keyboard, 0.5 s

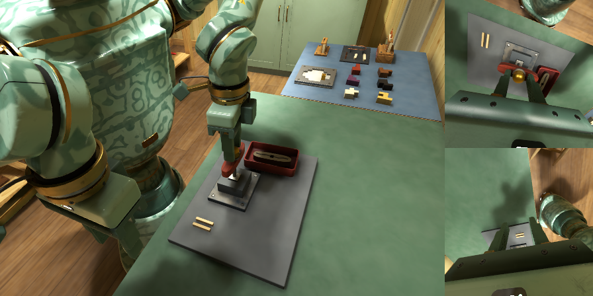R -159 320 181, 0 100 0, -91 0 41, 44. L -3 367 402, 1 100 -1, 32 0 95, 34. Base. Camera 1368, -4 67 74, 100 6 0

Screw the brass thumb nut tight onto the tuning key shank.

L> d1 e14 x34
